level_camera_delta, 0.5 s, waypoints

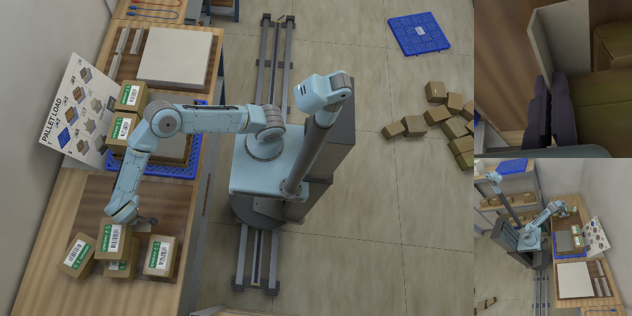R -379 1274 282, -2 100 0, -2 0 -100, 2. Base. Camera 1391, 0 92 39, 100 0 0

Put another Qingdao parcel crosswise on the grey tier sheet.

R500481500490500500498 B500500500
